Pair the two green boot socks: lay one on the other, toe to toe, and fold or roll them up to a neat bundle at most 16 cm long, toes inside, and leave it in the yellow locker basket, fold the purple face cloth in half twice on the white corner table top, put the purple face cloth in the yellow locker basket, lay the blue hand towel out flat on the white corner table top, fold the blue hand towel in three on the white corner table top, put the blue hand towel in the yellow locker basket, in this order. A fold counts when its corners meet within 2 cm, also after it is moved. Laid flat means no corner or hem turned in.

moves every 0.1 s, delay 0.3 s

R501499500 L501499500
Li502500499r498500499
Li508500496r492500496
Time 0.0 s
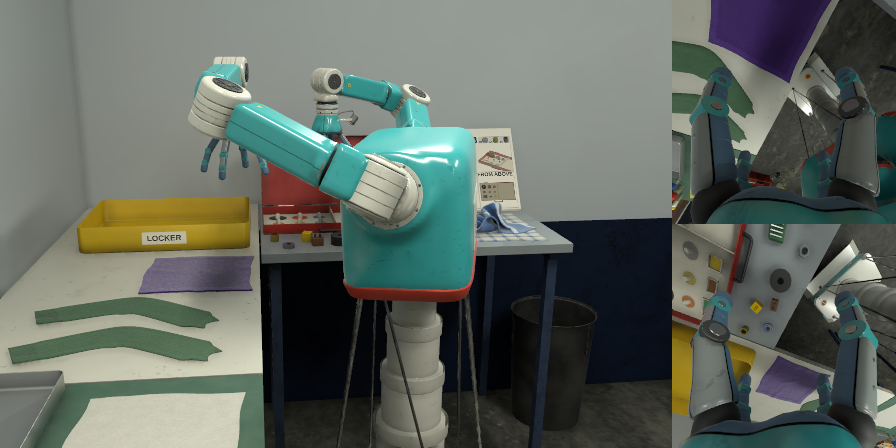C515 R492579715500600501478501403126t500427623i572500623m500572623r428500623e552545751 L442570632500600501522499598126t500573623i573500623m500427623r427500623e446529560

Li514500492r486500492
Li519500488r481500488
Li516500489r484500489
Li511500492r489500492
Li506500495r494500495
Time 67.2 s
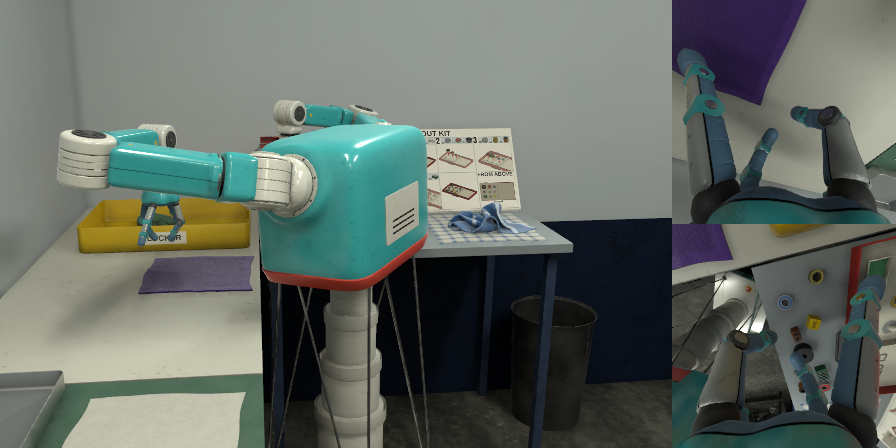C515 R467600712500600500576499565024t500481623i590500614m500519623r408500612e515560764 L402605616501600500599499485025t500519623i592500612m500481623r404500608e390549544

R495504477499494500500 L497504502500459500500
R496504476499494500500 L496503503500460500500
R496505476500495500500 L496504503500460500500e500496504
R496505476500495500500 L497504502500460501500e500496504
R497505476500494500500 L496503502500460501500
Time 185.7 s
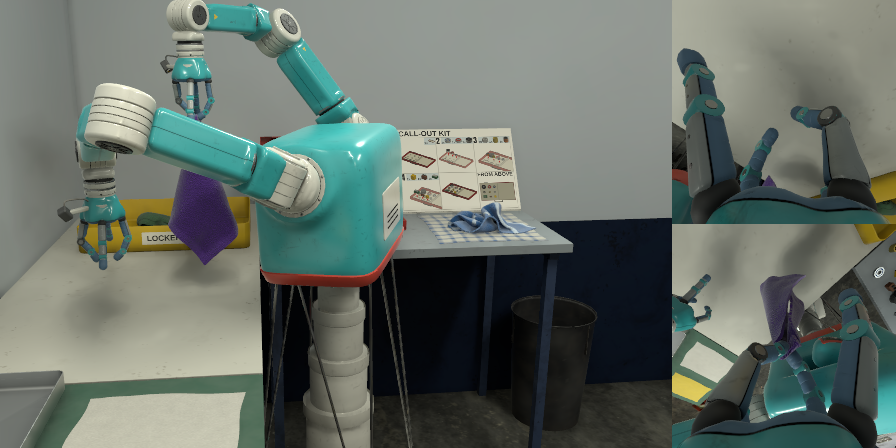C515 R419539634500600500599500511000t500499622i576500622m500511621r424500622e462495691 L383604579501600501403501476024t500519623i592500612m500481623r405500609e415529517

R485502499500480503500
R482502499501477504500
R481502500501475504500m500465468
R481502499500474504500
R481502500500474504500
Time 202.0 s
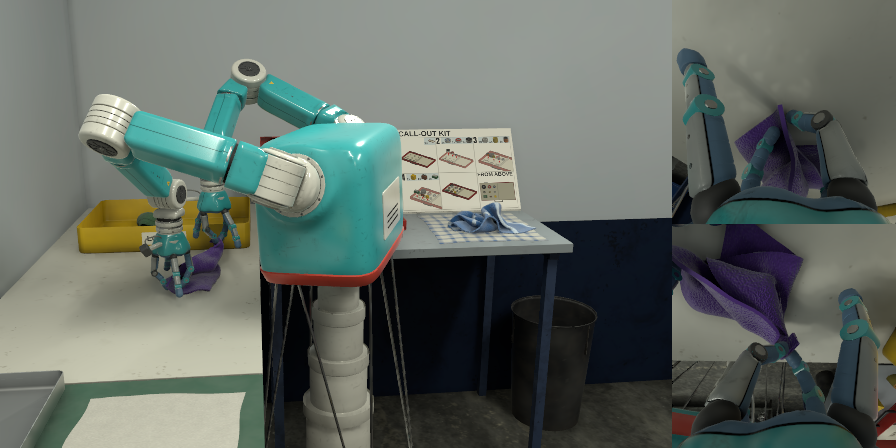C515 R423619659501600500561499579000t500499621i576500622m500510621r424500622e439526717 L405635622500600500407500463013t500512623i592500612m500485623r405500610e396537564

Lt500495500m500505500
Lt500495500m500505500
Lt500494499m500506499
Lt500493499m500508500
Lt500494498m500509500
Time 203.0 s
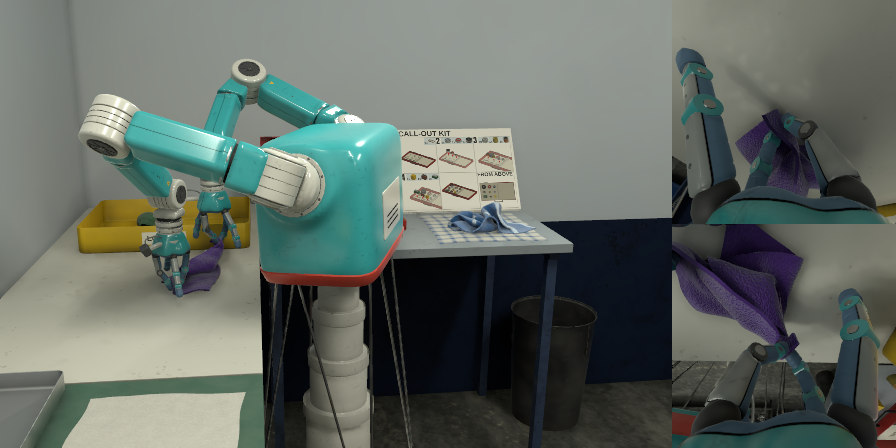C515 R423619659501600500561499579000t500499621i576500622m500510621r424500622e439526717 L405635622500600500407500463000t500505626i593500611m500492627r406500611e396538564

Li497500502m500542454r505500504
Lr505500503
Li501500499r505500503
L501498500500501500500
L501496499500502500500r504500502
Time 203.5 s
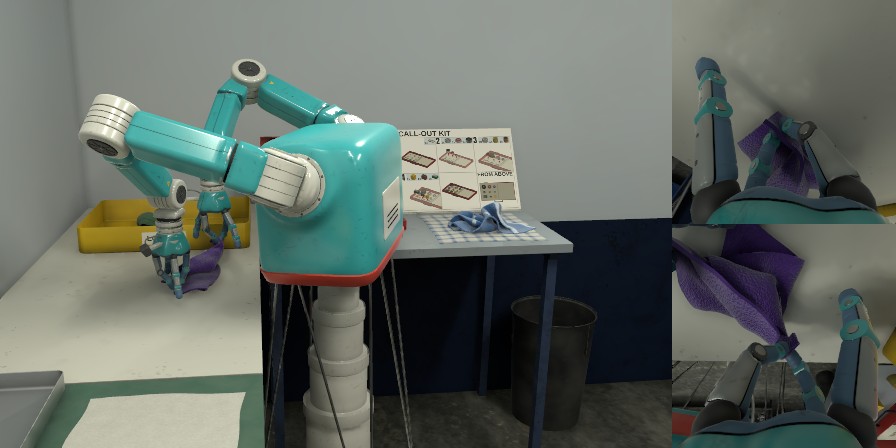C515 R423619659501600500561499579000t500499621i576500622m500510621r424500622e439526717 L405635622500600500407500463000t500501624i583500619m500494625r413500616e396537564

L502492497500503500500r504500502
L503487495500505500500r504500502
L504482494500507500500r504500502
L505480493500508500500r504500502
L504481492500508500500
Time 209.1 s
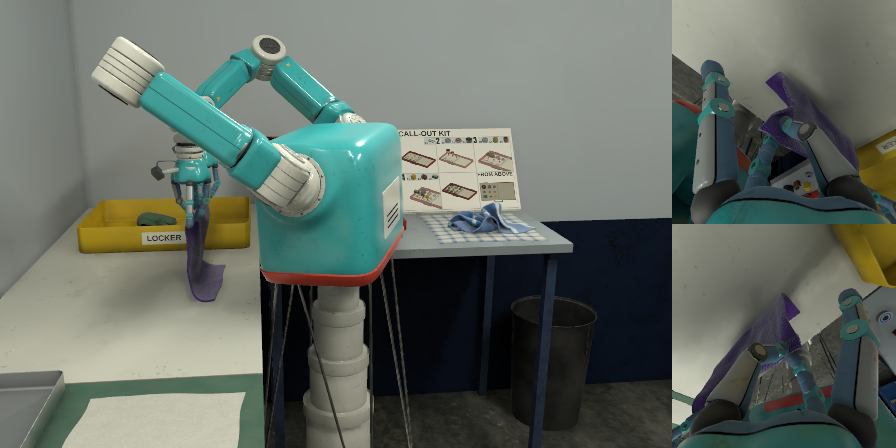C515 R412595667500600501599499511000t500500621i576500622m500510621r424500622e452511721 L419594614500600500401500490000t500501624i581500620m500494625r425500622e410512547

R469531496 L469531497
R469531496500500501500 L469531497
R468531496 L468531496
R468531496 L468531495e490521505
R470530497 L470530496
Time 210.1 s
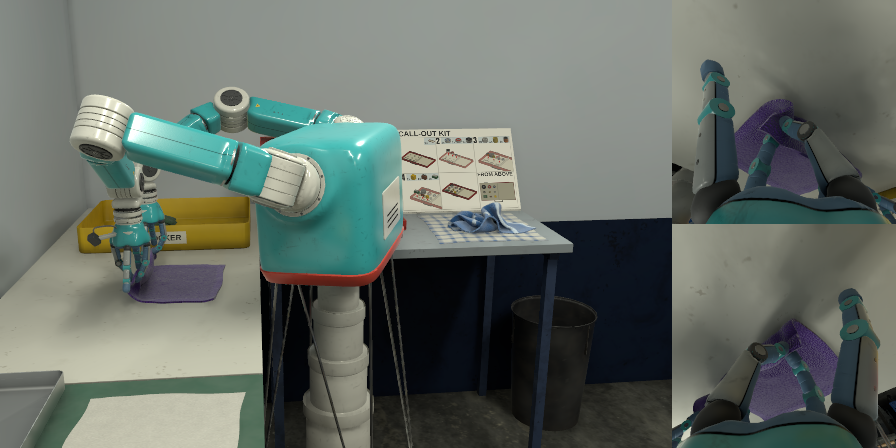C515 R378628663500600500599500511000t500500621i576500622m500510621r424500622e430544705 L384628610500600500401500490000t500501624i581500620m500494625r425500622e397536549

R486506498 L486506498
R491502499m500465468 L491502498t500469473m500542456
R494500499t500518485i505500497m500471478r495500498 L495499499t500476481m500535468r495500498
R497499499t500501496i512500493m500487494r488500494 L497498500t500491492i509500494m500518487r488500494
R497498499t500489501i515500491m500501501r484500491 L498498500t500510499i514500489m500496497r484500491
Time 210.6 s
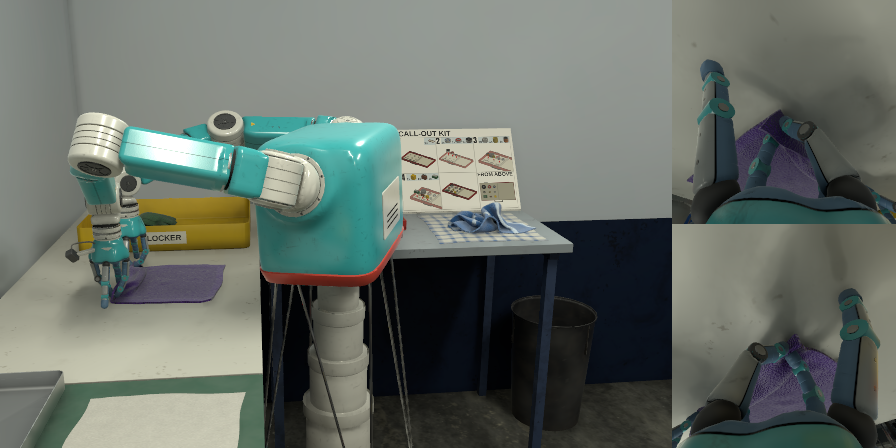C515 R368636662500600501599500511000t500500621i576500622m500510621r424500622e428558695 L373635609500600501401500490000t500501624i581500620m500494625r425500622e395544550

R497498500t500488502i515500490m500504502 L498498500t500504499i513500490m500501498
R497498499t500486501i512500491m500509502r492500494 L497498499t500512499i508500493m500492498r491500493
R497498499t500491501i507500494m500507502r494500495 L497498499t500508500m500496499
R498498499t500493500m500507501r495500495 L497498499t500514500i505500496m500488499r497500497
R498498500t500498500 L497499500t500507501m500491501r494500495
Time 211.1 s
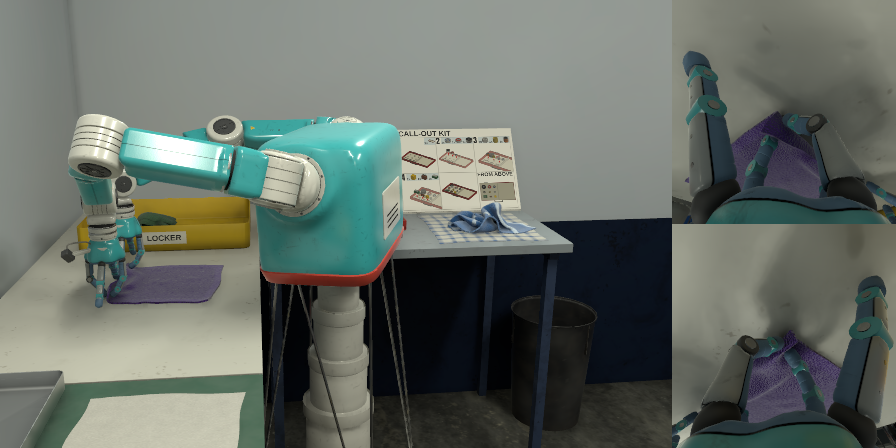C515 R365636662500600501599500510009t500489623i591500613m500511622r410500614e427561692 L371635609500600500401500490002t500507623i591500613m500491623r409500614e395545550

Rr498500498 L499499500i505500496m500494501
R500499499
Lr498500498
hold
hold
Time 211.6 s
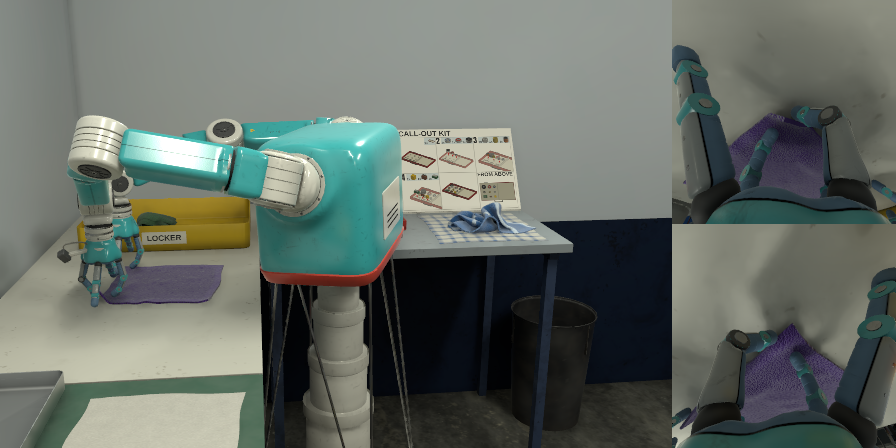C515 R364636661500600500599500510025t500481623i596500608m500519623r404500609e428563690 L370635609500600500401500490025t500520623i595500610m500481623r405500610e394545550

R500495500 L500495500r498500498
R499491500 L499491499499500500500
R498485500 L498485499
R498480500 L498480499
R500475502 L500475498
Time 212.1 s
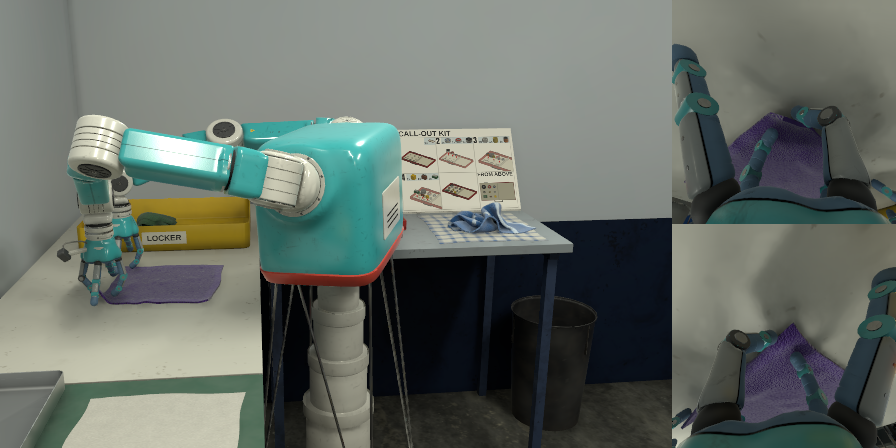C515 R363635661500600501599500510025t500481623i596500608m500519623r404500608e428563690 L369634609500600500401500490025t500520623i596500609m500481623r406500610e394545550

R503473503499499500500 L504472497
R506470505 L507471497
R507471505500500500500 L508471496
R506477504 L507478497
R505485502 L505485498
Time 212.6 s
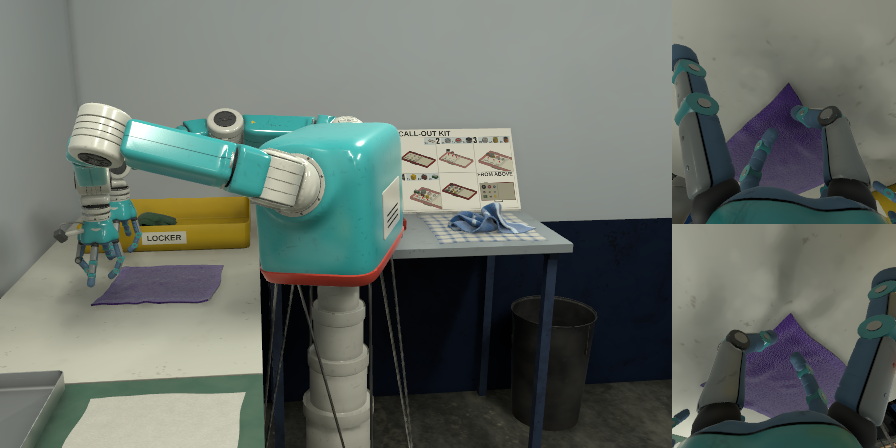C515 R363623662500600500599500511025t500481623i596500608m500519623r404500608e428556692 L370622608500600500401500490025t500520623i596500609m500481623r405500610e396540548

R503492501 L503492499e503493500
hold
hold
hold
R501502500500502500500 L499502501500501500500
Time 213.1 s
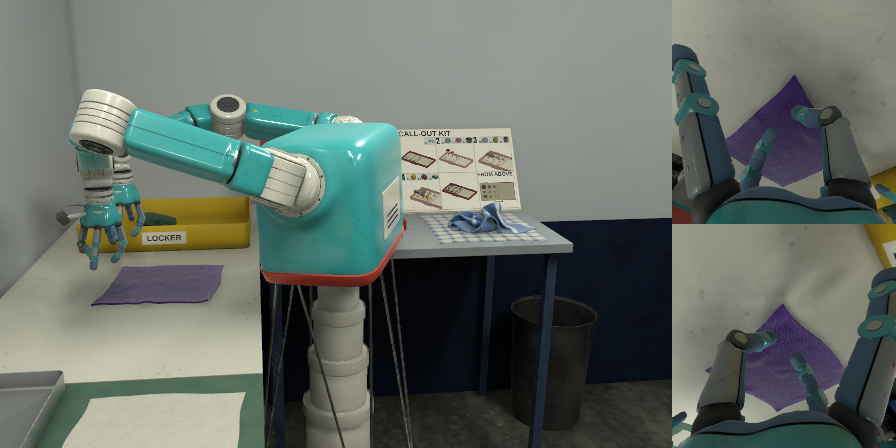C515 R366615664500600500599500511025t500481623i596500608m500519623r404500608e429548697 L372614607500600500401500490025t500520623i596500609m500481623r405500610e399533545

R501506500500505500500 L496506503500505500500
R500512500500515500500 L492512507500515500500
R499515500500524500500 L490517509500523500500
R500514500501521500500 L491516508500521500500
R501510500501513500500 L494511505501513500500
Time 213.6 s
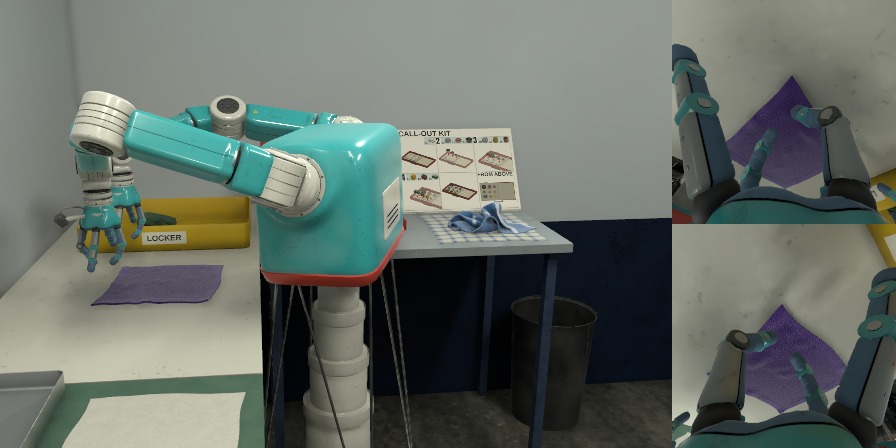C515 R365617664500600500600500505025t500481623i596500608m500519623r404500608e429549697 L371616608500600500400500496025t500520623i596500609m500481623r405500610e398534546

R501504500500506500500 L497504502501506500500
hold
hold
hold
R500503498 L501503499
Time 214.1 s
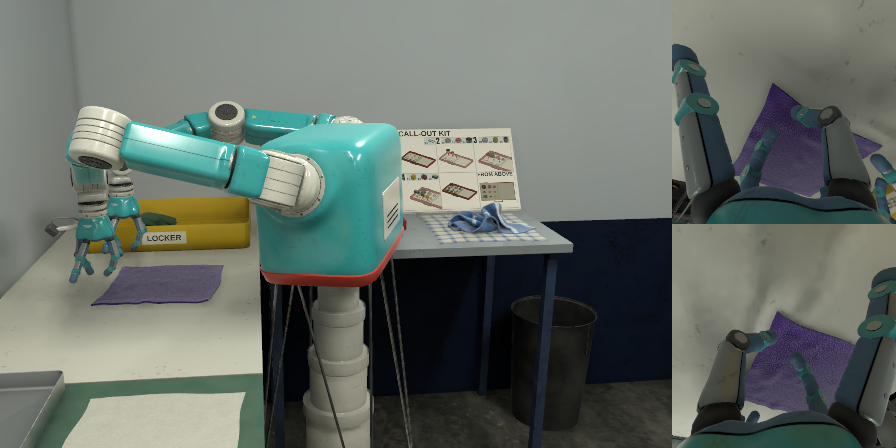C515 R365623664500600500597500478025t500481623i596500608m500519623r404500608e428552696 L367623611500600500402500522025t500520623i596500609m500481623r405500610e396541550

R499508496 L502509499
R498516494 L502516498
R498522494500499500500 L502521497500499500500
R499522495 L502521498
R500519497 L502519499
R500513498 L501513500
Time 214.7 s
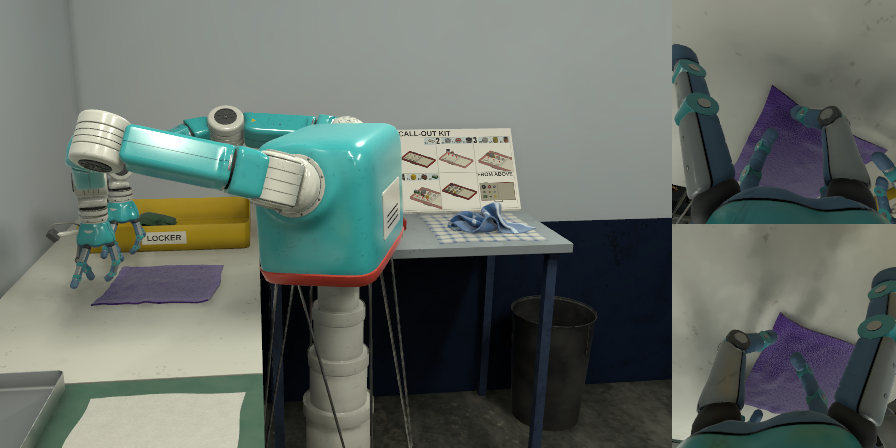C515 R364627663500600500598500478025t500481623i596500608m500519623r404500608e428556693 L367627610500600500402500522025t500520623i596500609m500481623r405500610e395543550

R500508499 L501508499
R501503500
L501500500
hold
hold
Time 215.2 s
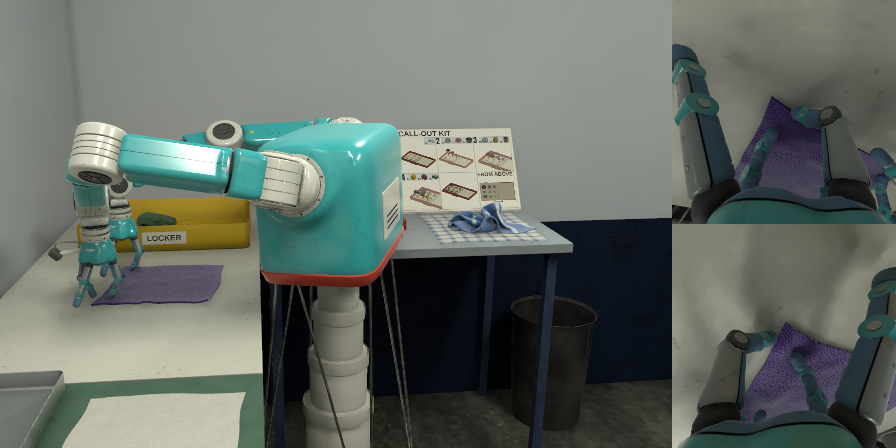C515 R364637661500600500598500479025t500481623i596500608m500519623r404500608e428564689 L367636610500600500402500521025t500520623i596500609m500481623r405500610e394548551

hold
R500500500 L501499500
R500501500 L501501500
R501501500 L501502500
R501502500 L500502499
L500502499
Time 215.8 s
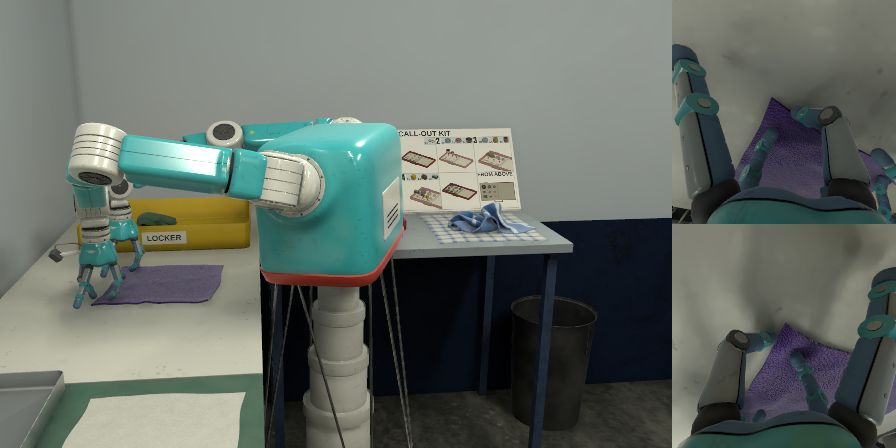C515 R364637661500600500598500479025t500481623i596500608m500519623r404500608e428564689 L367637610500600500402500521025t500520623i596500609m500481623r405500610e394548551

L500503500
hold
R500502500m500502501 Lm500499501
hold
Rt500504500m500498501 L501502499t500495500m500502501r498500498
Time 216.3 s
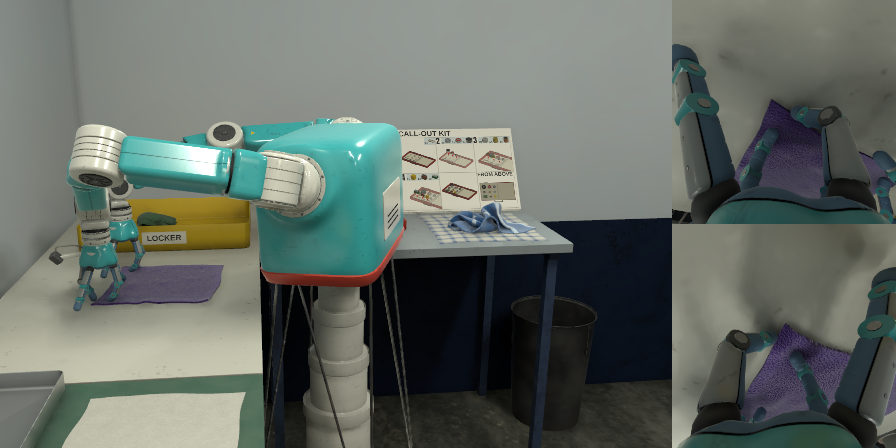C515 R364637661500600500598500479024t500481623i596500608m500518622r404500608e428565689 L367638610500600500402500521024t500520623i596500609m500482622r405500610e393549552

Rm500497501 Lt500494500m500503501
Rt500505500 Lm500503501
R500503499t500505500m500496501 Lt500494500m500503501
Rt500505500m500497501 Lt500494500m500503501
R501502500t500505500m500497501 Lt500494500m500503501
Rt500505500m500497501 L499502500t500494499m500503501
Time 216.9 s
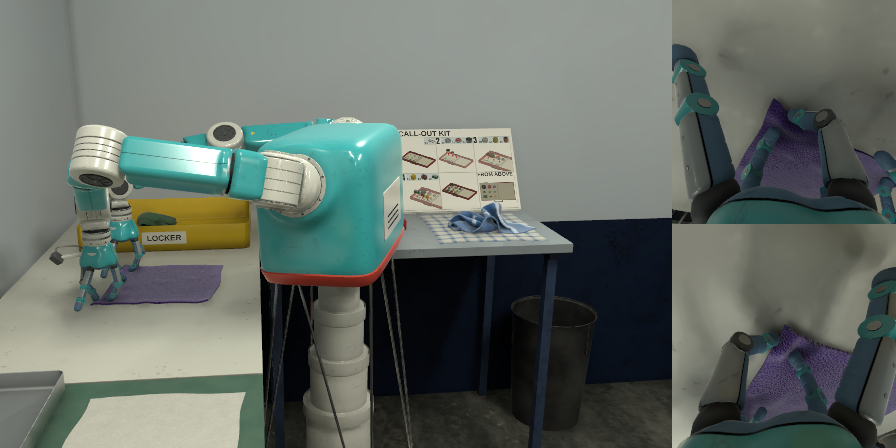C515 R364637661500600500598500479018t500485623i596500608m500516622r404500608e428565689 L368638610500600500402500521016t500515623i596500609m500485622r405500610e393550552

Rt500505500m500498501 Lt500494499m500503501
Rt500505500m500498501 Lt500494499m500503501
Rt500505500m500499501 Lm500498501
Rt500506500m500502501 Lt500493496m500506497r499500499
Rt500507499 Lt500481487i498500501m500523484r501500500
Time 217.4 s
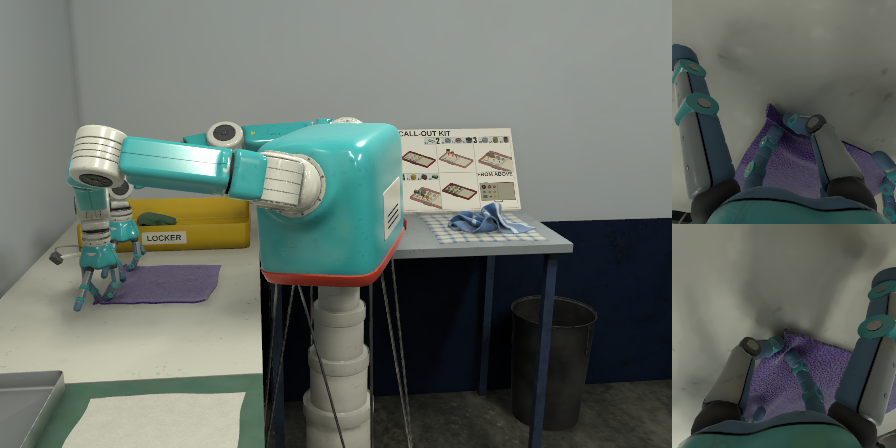C515 R364637661500600500598500479004t500492623i596500608m500510622r404500608e428565689 L367638610500600500402500521003t500507624i596500609m500490622r405500610e393550552

Rt500508495i500500501m500492496 Lt500472477i496500504m500536469r503500503
Rt500519486i498500502m500474483r504500503 Lt500470474i493500505m500538464r505500504
R501502499t500528475i496500504m500462467r505500504 Li494500505r505500504
Rt500530473i495500504m500461463r505500504 Li495500504r505500503
R500502500i495500504r505500504 Li494500504r504500503
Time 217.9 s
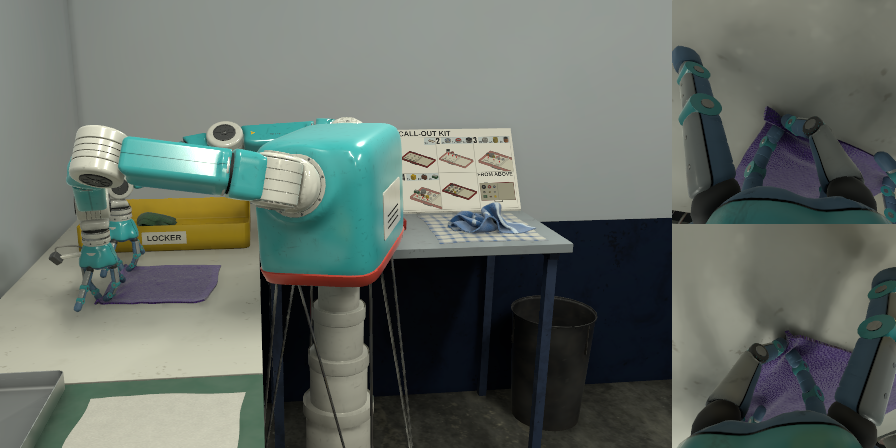C515 R364637661500600500598500479002t500496625i596500608m500511623r404500608e428565689 L367638610500600500402500521001t500505623i593500611m500491622r408500612e393550552

Ri495500504r505500504 Li496500503r503500502
Ri495500504r505500504 Lr505500503
Ri494500504r506500504 Li498500501r503500502
Ri494500504r506500504 Li499500500r502500501
Ri494500504r506500503 Lr502500501
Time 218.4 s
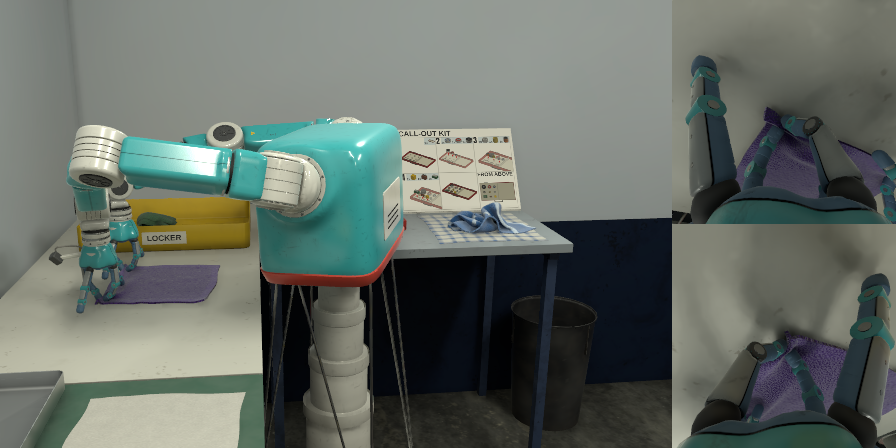C515 R364637661500600500598500479000t500496623i591500613m500510622r410500614e428565689 L367638610500600500402500521000t500505623i585500618m500491622r414500617e393550552

R502499500i494500503r506500503 L502500499i498500501
R503495500r506500503 L503495499i496500502r502500501
R505489500r505500503 L506489499i495500503r502500501
R509481500i496500502r504500502 L509481500r502500501
R511479500i496500502 L509479500i497500501r502500501
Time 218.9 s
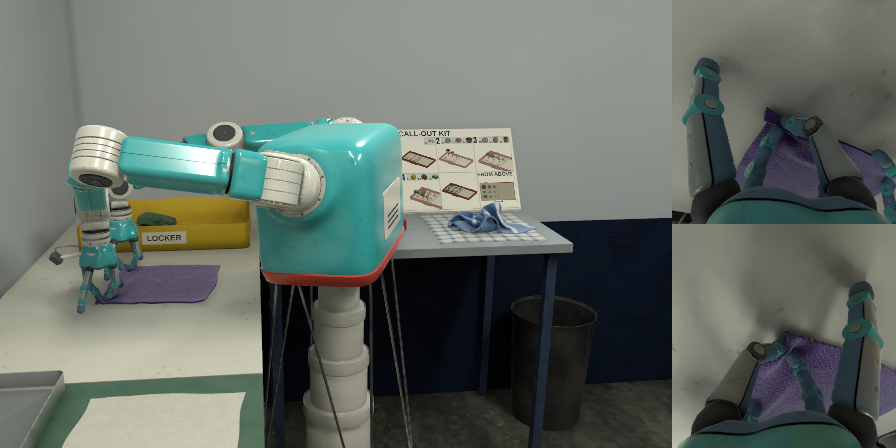C515 R364637661500600500598500479000t500496623i583500619m500510622r419500619e428565689 L367638610500600500402500521000t500505623i583500618m500491622r418500619e393549552

R508483501r502500501 L508483500r502500501
R505489500 L505490500r502500501
R502495500 L502495500i498500501
R501498500 Lr502500501
hold
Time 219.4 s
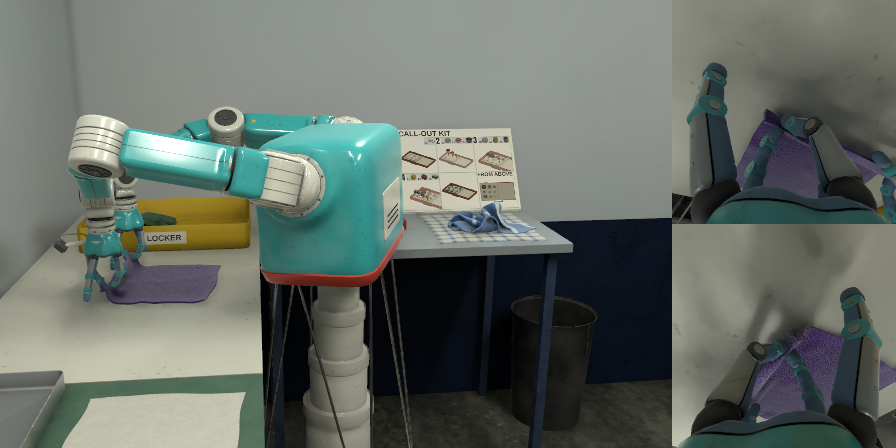C515 R368630661500600500598500479000t500496623i576500622m500510622r424500622e428554696 L371630610500600500402500521000t500505623i577500621m500491622r421500621e395544549

hold
hold
R506495500 L506495500
R513491501 L513491500
R523484502 L523485501
R532480502 L531481501
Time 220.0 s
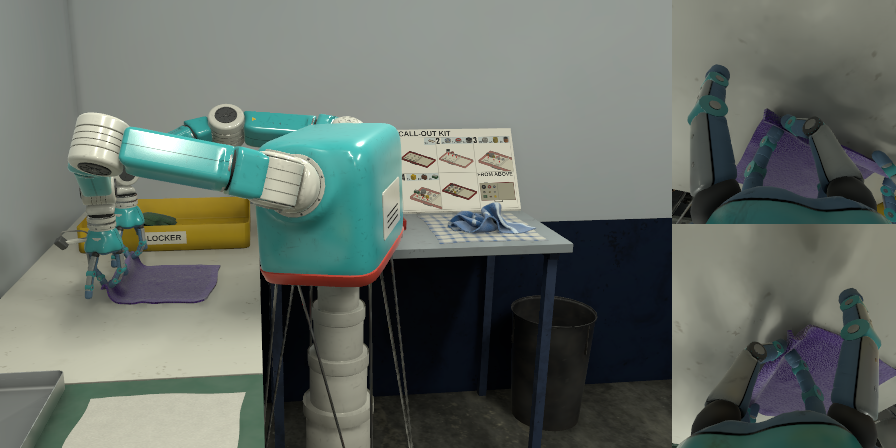C515 R368629661500600500598500479000t500496623i576500622m500510622r425500622e428554696 L371630610500600500402500521000t500505623i575500622m500491622r423500621e395544549

R538480502 L537481500
R542483503 L540484500
R544490503 L542490501e505485501
R544497503 L543497501
R543506503 L541506500
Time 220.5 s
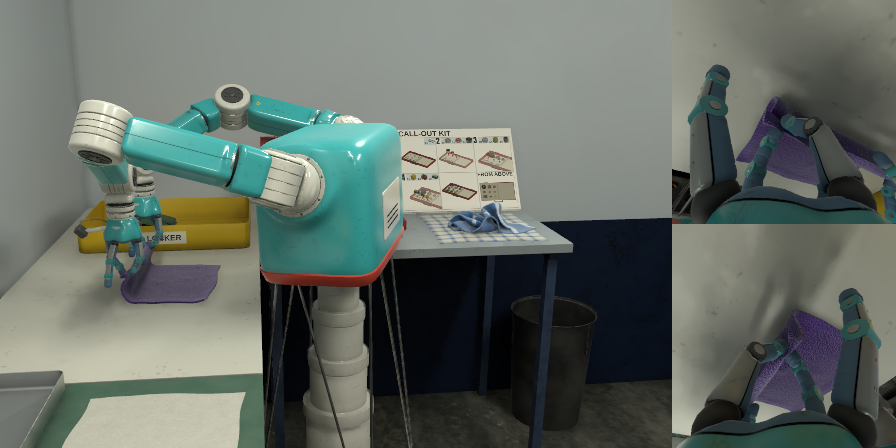C515 R381622662500600500598500479000t500496623i576500622m500510622r425500622e431540706 L384623610500600500402500521000t500505623i575500622m500491622r423500622e397537546

R540513502 L538513500
R534518502 L534518500
R528519502 L528520500500501500500
R521519502 L520519500
R515518501e497503493 L515517499e496509513
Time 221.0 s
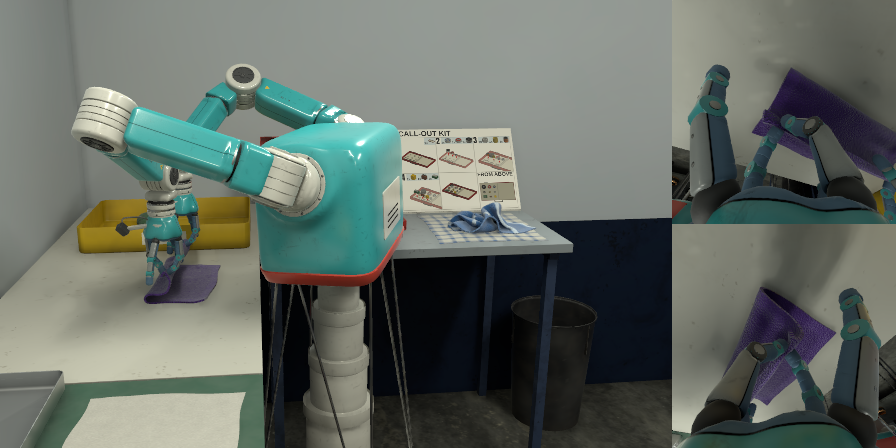C515 R403623664499600500598501479000t500496623i576500622m500510622r425500622e437529714 L406624611500600500402500521000t500505623i575500622m500491622r423500622e398533548

R510513501 L510513499
R506507501t500529474m500462464 L506508499t500471475m500537465
R504503500t500522482i505500497m500468475r495500497 L504503499t500478483i505500497m500531476r495500497
R504501500t500506494i513500493m500485492r487500493 L503500498t500494494i512500494m500513493r487500492
R503499500501500500500t500492499i517500490m500501500r485500491 L503499498t500507500i515500491m500498501r486500491
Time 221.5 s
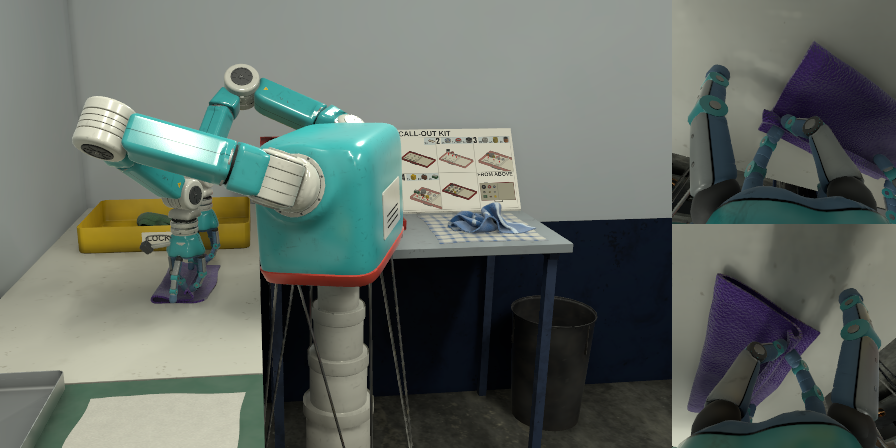C515 R413633664500600500598500479000t500496623i576500622m500510622r425500622e436530712 L416633611500600500402500522000t500505623i575500622m500491622r423500622e396538555

R503498500t500492500i514500491m500503501r486500491 L504499498t500507500i514500491m500496502r488500492
R503498500t500489500i508500493m500509502r490500492 L504499499t500510500m500490502r490500492
R503498499t500492501i505500496r493500494 L503498499t500507500m500492502
R503499499t500493500i503500497m500508501 L503498499t500507500i503500497m500492500
R504499499 L503498499i503500497
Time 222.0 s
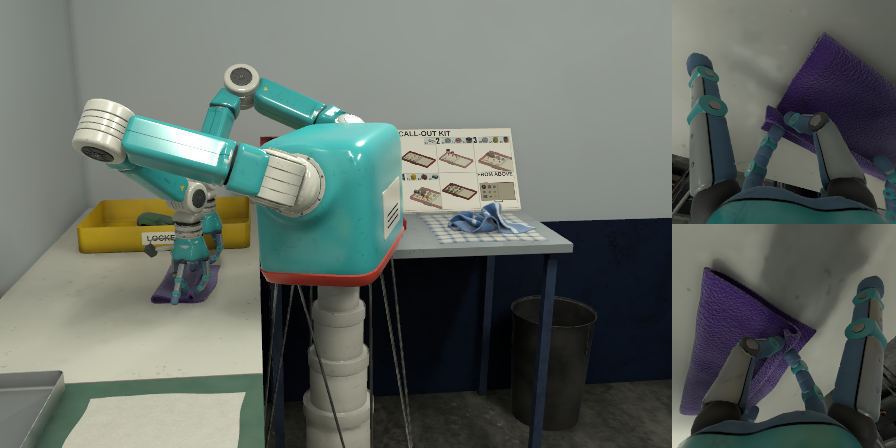C515 R415634664500600500598500479006t500490623i591500613m500510622r411500614e436529711 L418635611500600500402500522006t500510623i589500615m500491622r410500614e395539556

Ri503500497 Lt500502500i503500497
Ri502500498m500501500 Li504500496m500499500
hold
hold
R502493501i502500498 L500493500
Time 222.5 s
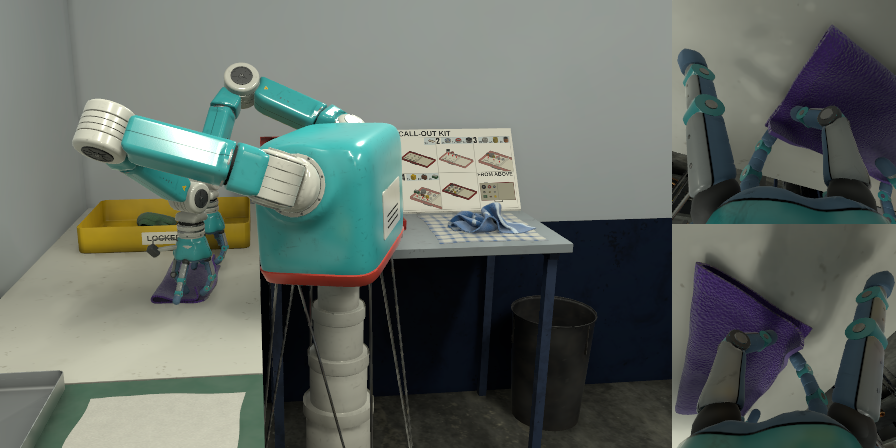C515 R417634664500600500598500479025t500481623i593500611m500519623r404500609e436529711 L420634610500600500402500522025t500519623i592500612m500481623r404500608e395539556

R503487504 L500487500t500504500m500496500
R504481507 L500481500500501500500t500506500m500493500
R506477510i502500498 L499477500500505500500t500506500m500494500
R506477511i504500496 L498477500500521500500
R506480511 L499480500500537500500e506488494
R505482511 L499483500500542500500e505490494
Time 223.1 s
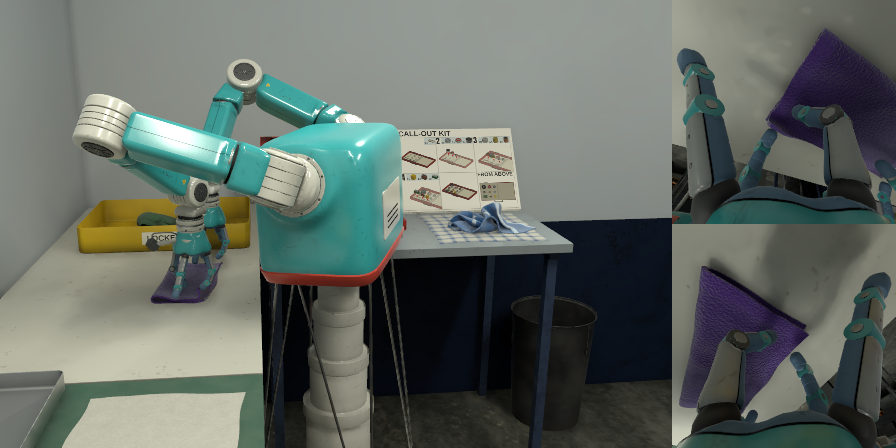C515 R418629666500600500598500479025t500480623i592500612m500519624r404500608e438526713 L419630610500600500403500522030t500522623i592500612m500478623r403500608e397536554

R506483511 L499483500500540500500e504493493
R506483511 L499484500500539500500e503494493
R506485511 L499485500500539500500
R506488512 L499487500500539500500
R507491512 L499491500500538500500
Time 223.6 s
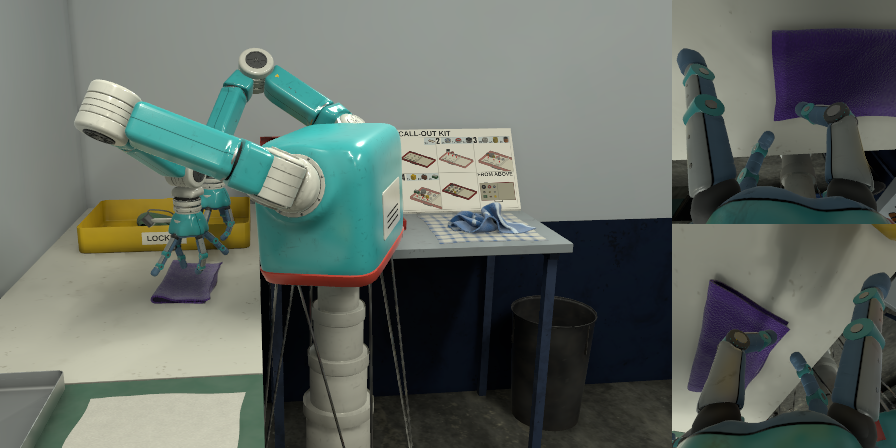C515 R421619672500600500598500479025t500480623i592500612m500519624r404500608e445519721 L418620610500600500431500573038t500526623i592500612m500475623r403500608e400530550

R507494512 L499495499500538500500
R507497513 L499497500500538500500e500502499
R507499513 L499498500500538500500
R507499513 L499499500500538500500
R507498513 L498499499500539500500
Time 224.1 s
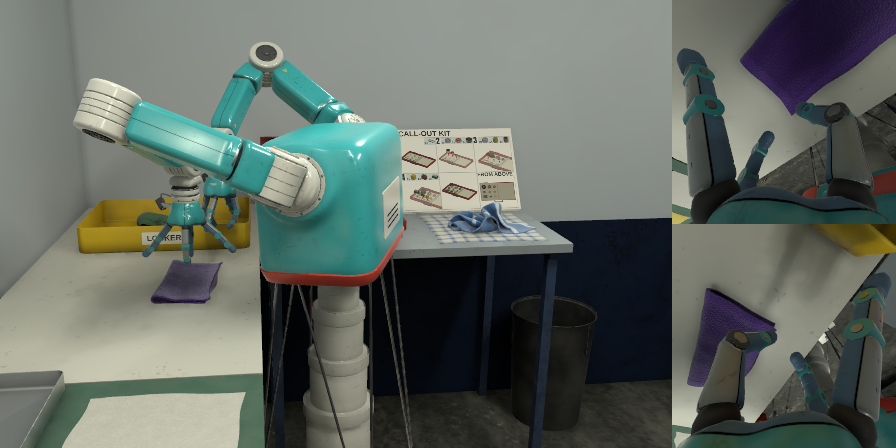C515 R424614678500600500598500479025t500480623i592500612m500519624r404500608e451515728 L417614610500600500497500600038t500526623i592500612m500475623r403500608e400529547

R507498513 L498499500500539500500
R507498513 L499499500500538500500e499503499
R507498513 L499499500500538500500
R507496514 L498498500500539500500
R507495513 L498499500500538500500
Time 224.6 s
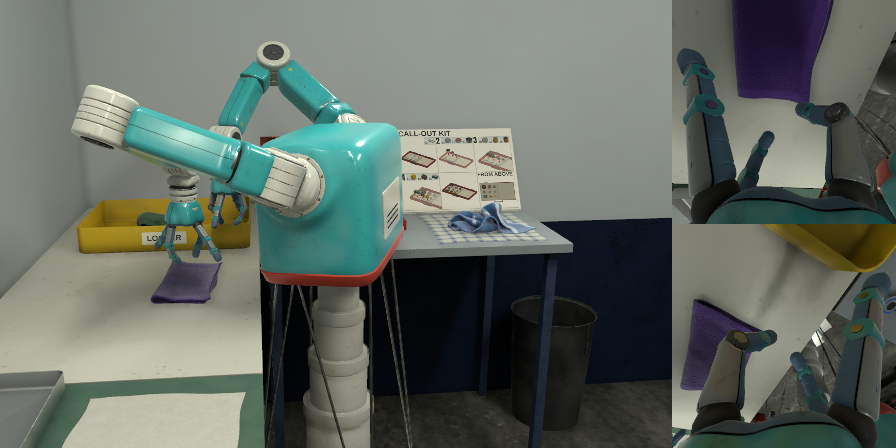C515 R427613685500600500598500479025t500480623i592500612m500519624r404500608e456515734 L416614610500600500563500578038t500526623i592500612m500475623r403500608e400532546

R508494513 L499499499500538500500e500502499
R508494513 L499499499500539500500
R508494513 L499498500500539500500
R507494513 L499499500500538500500
R506494514e515498510 L498500500500539500500
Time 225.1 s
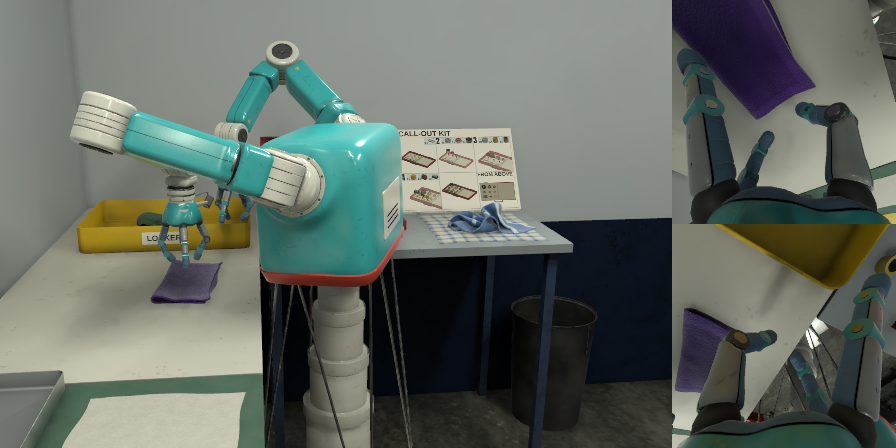C515 R431612693500600500598500479025t500480623i592500612m500519624r404500608e462515741 L415614610500600500598500518038t500526623i592500612m500475623r403500608e399534545

R507493514e516498510 L498501500500540500500
R508492514e518499511 L498502500500539500500
R508490515 L499505500500537500500
R509488516e523506517 L499508500499537500500e497507502
R509488517e524511520 L498509500499538500500e497507503
